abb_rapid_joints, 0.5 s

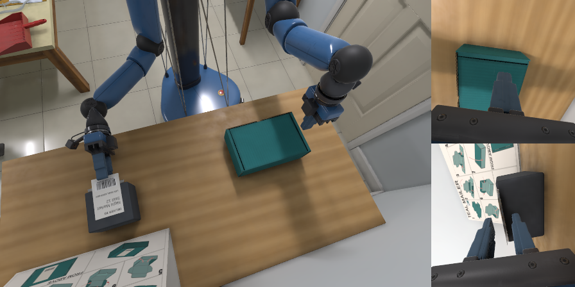R joints 60 -2 99 79 -46 -167, 469 -572 76, 96 -26 -5, -5 1 -100, 30. L joints -20 49 72 -1 -112 -86, 665 5 146, 14 -4 -99, 95 -27 14, 0. Torso joints 584. Base. Camera 731 -400 699, -27 24 -93, 54 84 6
T_ROB_R: MoveAbsJ [59.8,-1.8,98.9,79.0,-45.7,-167.4], vmax, fine, tool0;
T_ROB_R: g_MoveTo 30.0;
T_ROB_L: MoveAbsJ [-20.0,48.9,71.7,-0.6,-112.4,-86.2], vmax, fine, tool0;
T_ROB_L: g_MoveTo 0.0;
Set_torso [584.1];
Set_base [0.0,0.0,0.0];

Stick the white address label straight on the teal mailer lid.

T_ROB_R: MoveAbsJ [59.8,-1.7,98.7,79.0,-45.8,-167.4], vmax, fine, tool0;
T_ROB_R: g_MoveTo 0.0;
T_ROB_L: MoveAbsJ [-20.0,49.0,71.6,-0.6,-112.4,-86.2], vmax, fine, tool0;
T_ROB_L: g_MoveTo 0.3;
Set_base [-0.1,0.2,0.0];
